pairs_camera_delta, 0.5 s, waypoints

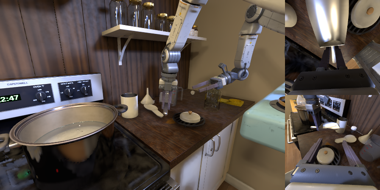R 311 -36 743, -94 34 3, -6 -27 96, 70. L 116 59 654, -2 93 36, 98 9 -16, 16. Camera 355, -1 -96 -27

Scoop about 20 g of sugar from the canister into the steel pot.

R: position x=+0 y=+0 z=+0 | L: position x=-38 y=-24 z=+51 rotation rx=+11.2 ry=+18.0 rz=+15.8 grip=-16
